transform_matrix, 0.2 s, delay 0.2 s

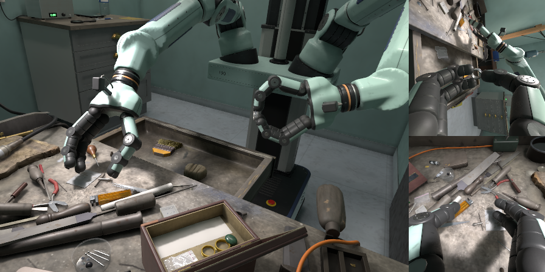R 985 -52 129, 71 20 -68, 14 -98 -14, 73, tips 0 -48 177, 15 47 178, -15 47 178. L 723 177 208, 42 -86 -30, -4 -35 94, 10, tips 0 19 159, 15 -15 160, -15 -12 160. Camera 1310 371 453, -78 -43 -45, -51 86 6
right matrix: 0.692 0.141 0.708 0.985 -0.005 -0.980 0.199 -0.052 0.722 -0.141 -0.677 0.129; gripper: 0.073; thumb: 0.000 -0.048 0.177; index: 0.015 0.047 0.178; middle: -0.015 0.047 0.178
left matrix: 0.907 -0.038 0.419 0.723 0.381 -0.345 -0.858 0.177 0.177 0.938 -0.299 0.208; gripper: 0.010; thumb: 0.000 0.019 0.159; index: 0.015 -0.015 0.160; middle: -0.015 -0.012 0.160

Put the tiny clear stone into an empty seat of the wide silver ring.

right matrix: 0.692 0.141 0.708 0.987 -0.005 -0.980 0.200 -0.050 0.722 -0.142 -0.677 0.127
left matrix: 0.902 0.197 0.385 0.724 0.418 -0.173 -0.892 0.176 -0.109 0.965 -0.238 0.206; gripper: 0.000; thumb: 0.000 0.014 0.157; index: 0.015 -0.008 0.156; middle: -0.015 -0.008 0.158
